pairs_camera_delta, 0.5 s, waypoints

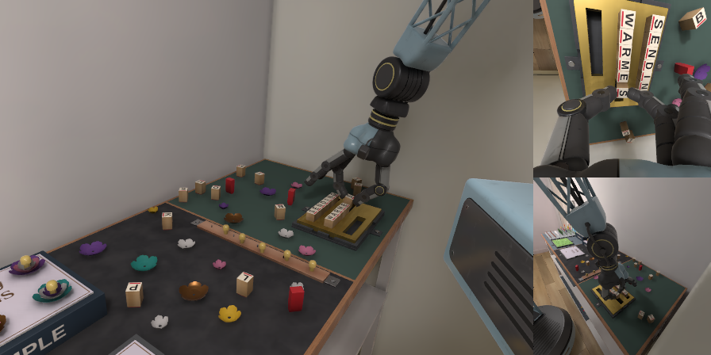R 203 39 837, -25 86 46, -81 -44 38, 14, tips 0 -20 175, 30 99 175, 0 17 177, -30 98 175. Base. Camera 394, 6 -93 -37

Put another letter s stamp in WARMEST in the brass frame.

position x=-2 y=+8 z=+3 rotation rx=-3.8 ry=+2.0 rz=-5.5 grip=-14 thumb thumb_x=+0 thumb_y=+16 thumb_z=-7 index index_x=+0 index_y=+0 index_z=+0 middle middle_x=+0 middle_y=-26 middle_z=-12 ring ring_x=+0 ring_y=+0 ring_z=+0 | base forward=+0 left=+0 turn_left=+0.0
